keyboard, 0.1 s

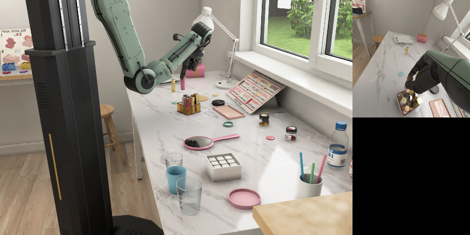R 20 377 1623, -35 94 6, 16 0 99, 4, tips 20 40 148, 21 72 150, 8 54 76, -14 51 68. Base. Camera 553, -1 34 94, 100 3 0

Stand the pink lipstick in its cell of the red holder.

> a3 f2 s6 x4
